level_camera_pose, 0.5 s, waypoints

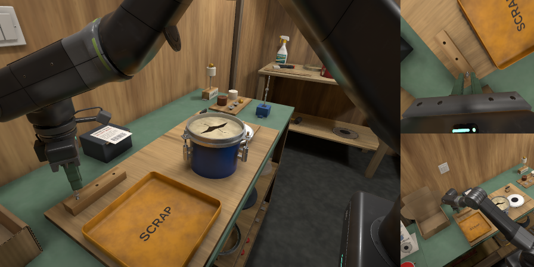R -274 335 365, 0 100 0, 49 0 -87, 15. Base. Camera 1230, 1 49 87, 100 -2 0
R431584341500600500549500413015 B500500500

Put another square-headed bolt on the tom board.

R471564362500600500548500412015
